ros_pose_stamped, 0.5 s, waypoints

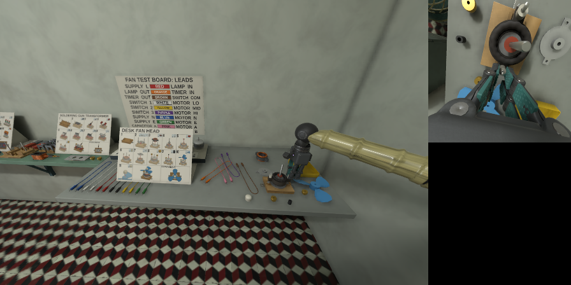R 715 -396 83, 0 0 -100, 100 -6 0, 13. Base. Camera 142 0 558, 89 1 -46, 1 -100 0
pose: {position: {x: 0.7149, y: -0.3955, z: 0.0828}, orientation: {x: -0.726, y: -0.687, z: 0.003, w: 0.001}}
gripper: {position: 0.0130}
base: {forward: 0.0000, left: 0.0000, turn_left: 0.000}

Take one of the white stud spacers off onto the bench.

pose: {position: {x: 0.7107, y: -0.3955, z: 0.1253}, orientation: {x: -0.743, y: -0.670, z: 0.001, w: 0.001}}
gripper: {position: 0.0082}
base: {forward: 0.0001, left: 0.0000, turn_left: 0.001}
